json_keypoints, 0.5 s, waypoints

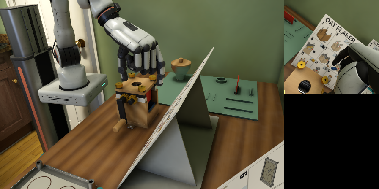R 573 -362 191, 0 0 -100, 99 -15 0, 68, tips 22 6 177, 22 129 178, 8 62 106, -14 57 94, -30 56 85. Base. Camera 763 -972 463, -26 85 -46, 96 27 -6
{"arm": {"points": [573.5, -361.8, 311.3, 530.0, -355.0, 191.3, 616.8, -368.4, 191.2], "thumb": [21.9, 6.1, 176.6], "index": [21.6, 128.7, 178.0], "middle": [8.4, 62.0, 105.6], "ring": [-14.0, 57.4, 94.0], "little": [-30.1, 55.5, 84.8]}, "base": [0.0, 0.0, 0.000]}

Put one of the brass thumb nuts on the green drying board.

{"arm": {"points": [574.0, -361.9, 304.5, 545.4, -357.5, 184.6, 602.4, -366.3, 184.5], "thumb": [21.8, 26.9, 163.9], "index": [22.1, 104.6, 162.6], "middle": [8.3, 62.0, 105.5], "ring": [-13.9, 56.9, 94.5], "little": [-30.3, 55.9, 85.0]}, "base": [-0.1, 0.2, 0.000]}
